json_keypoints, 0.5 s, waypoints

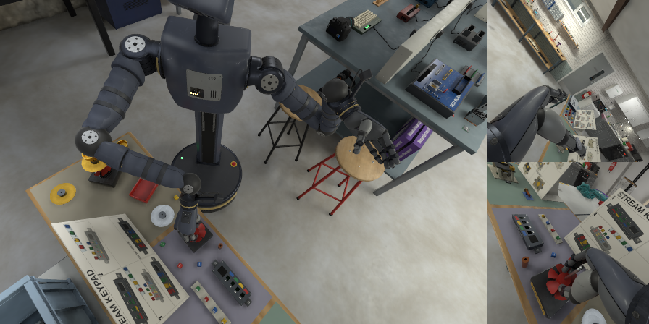R 567 24 922, 2 15 -99, 99 -16 0, 23, tips 15 27 124, 24 65 125, 6 66 125, -10 43 56, -22 42 51. L 428 485 1369, 100 -9 -3, -8 -99 14, 96, tips 15 12 123, 21 -106 124, 4 -106 125, -13 -107 122, -28 -104 102. Base. Camera 751 85 1847, -47 10 -87, -5 99 14
{"right": {"points": [564.3, 5.8, 1040.6, 545.8, 27.3, 922.0, 588.5, 20.3, 921.9], "thumb": [14.6, 27.2, 124.2], "index": [23.7, 65.3, 125.2], "middle": [6.2, 65.6, 124.7], "ring": [-10.4, 43.1, 55.8], "little": [-21.9, 41.7, 51.0]}, "left": {"points": [308.7, 495.3, 1373.2, 423.5, 427.8, 1377.2, 432.8, 542.3, 1361.2], "thumb": [15.0, 12.0, 123.1], "index": [21.1, -105.6, 124.2], "middle": [4.0, -106.2, 125.3], "ring": [-12.6, -106.9, 121.5], "little": [-28.1, -104.4, 102.2]}, "base": [0.0, 0.0, 0.000]}

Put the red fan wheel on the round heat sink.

{"right": {"points": [564.6, 5.8, 1040.5, 536.9, 29.0, 921.9, 598.1, 18.6, 921.8], "thumb": [14.7, 16.4, 124.3], "index": [23.7, 75.5, 125.3], "middle": [6.2, 77.5, 124.6], "ring": [-10.4, 41.1, 59.8], "little": [-20.9, 39.7, 53.0]}, "left": {"points": [309.1, 495.1, 1373.1, 424.0, 427.6, 1377.1, 433.3, 542.1, 1361.0]}, "base": [0.3, 0.0, 0.000]}
